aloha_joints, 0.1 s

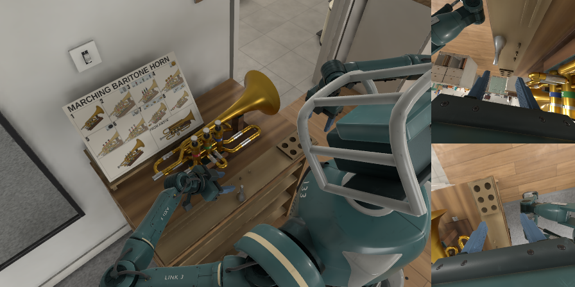R joints 123 78 -120 132 -84 88 -38, 320 -304 214, -1 -1 -100, -100 -1 1, 66. L joints 67 50 -88 109 -68 45 -59, 387 51 125, -11 -76 -64, 99 -15 1, 52. Torso joints 353. Base. Camera -20 396 1037, 48 -37 -80, -64 -77 -3
[1.174, 0.879, -1.542, 1.906, -1.178, 0.783, -1.032, 0.47, 2.143, 1.360, -2.101, 2.310, -1.460, 1.530, -0.662, 0.60, 0.353, 0.000, 0.000, 0.000]

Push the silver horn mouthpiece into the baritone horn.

[1.014, 0.858, -1.536, 1.855, -1.153, 0.699, -1.204, 0.47, 2.143, 1.360, -2.101, 2.310, -1.461, 1.530, -0.662, 0.60, 0.353, 0.000, 0.000, 0.000]
